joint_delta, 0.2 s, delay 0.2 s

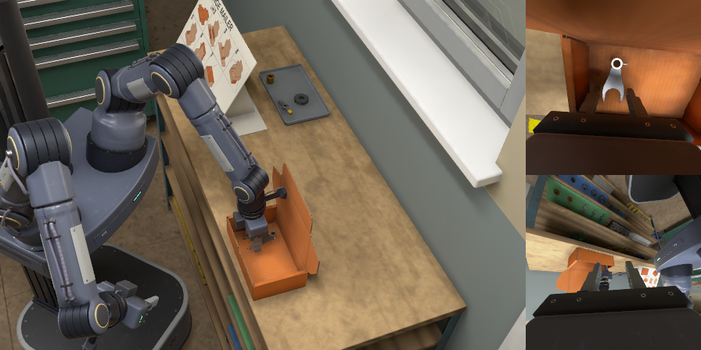R joints -19 35 -58 104 49 82 33, 410 -230 997, -2 71 -71, -100 0 2, 44. L joints -34 58 -34 97 11 34 51, 491 117 838, 4 4 -100, 73 -68 0, 48. Torso joints 542. Base. Camera 942 -772 2210, -29 60 -75, 88 47 3

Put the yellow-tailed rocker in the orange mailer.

L464448473505489554506500 B500500500
